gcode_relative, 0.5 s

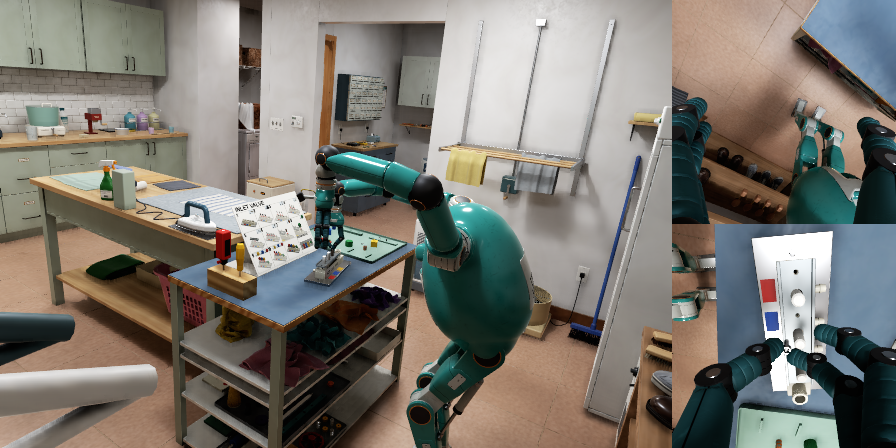R 536 -21 959, -1 0 -100, 100 1 -1, 13, tips 0 -9 146, 12 34 147, -12 9 146. L 398 426 1156, 0 0 -100, 35 -94 0, 126, tips 0 75 145, 12 -74 147, -12 -74 147. Base. Camera -93 1633 1597, 33 -90 -29, -93 -37 7

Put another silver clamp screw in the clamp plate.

T1 G91 G1 X11.0 Y55.7 Z-12.6 A0.2 B-0.1 C1.2 S0.0
